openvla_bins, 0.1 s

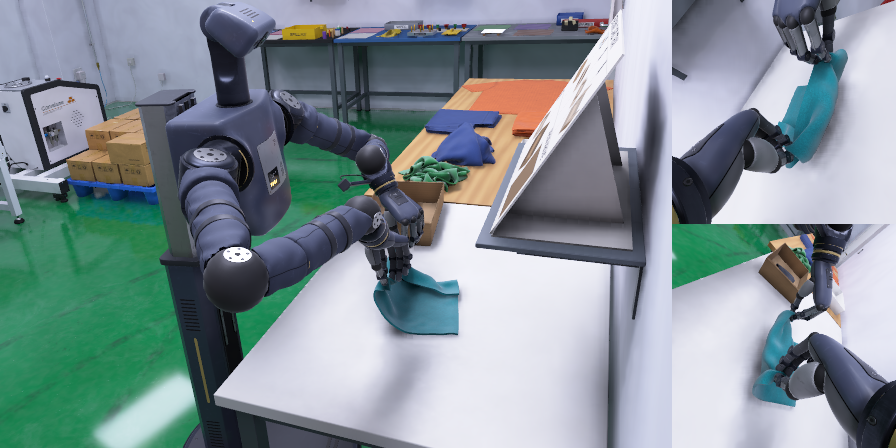R 104 114 1274, 18 90 40, 35 -44 83, 0, tips 17 41 123, 21 57 125, 4 56 124, -13 52 122, -28 54 109. L 160 55 1442, 13 90 41, -60 -26 75, 0, tips 14 -38 125, 22 -55 127, 4 -45 124, -13 -47 122, -28 -49 109. Base. Camera 1575, -8 -90 -42

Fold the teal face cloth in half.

126 130 130 128 127 130 0 128 128 128 128 128 128 128 128 128 128 128 128 128 128 128 126 129 130 128 128 130 1 128 128 128 128 128 128 128 128 128 128 128 128 128 128 128 128 128 128
